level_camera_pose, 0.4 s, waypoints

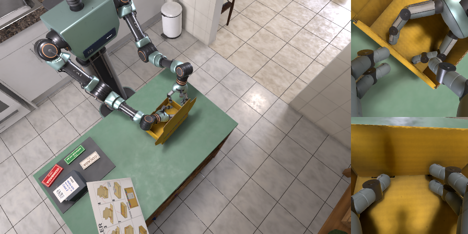R -22 1230 598, 66 49 57, 70 -15 -70, 50, tips 0 -34 145, 12 33 146, -12 33 147. L -8 1143 615, -18 93 -31, -98 -19 2, 49, tips 0 33 145, 12 -33 146, -12 -33 146. Base. Camera 1251, -1 91 41, 100 1 0
R495808399566549557570485430050t500500500i500500500m500500500 L498786404482593469402481502049t500500500i500500500m500500500 B500500500

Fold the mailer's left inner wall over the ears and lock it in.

R494810400566550556570485431057t500493501i500502501 L498786403479593469406489532050
